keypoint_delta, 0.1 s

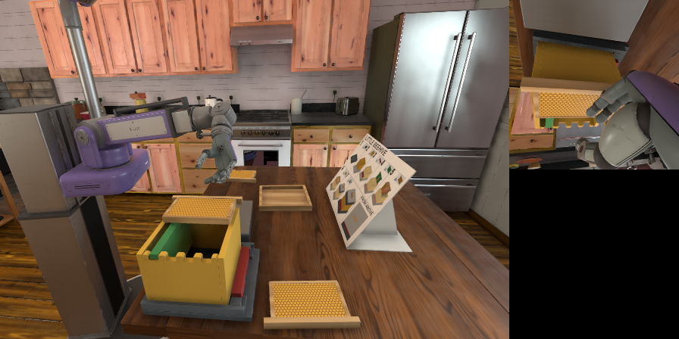R -142 257 633, -40 9 -91, 47 88 -12, 31, tips 15 25 122, 21 70 123, 4 71 123, -12 71 120, -28 73 108. Base. Camera 494, -1 37 93, 100 3 0

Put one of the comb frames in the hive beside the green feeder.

R490525518530485487520490491t500500500i500500500m500500500r500500500l500500500
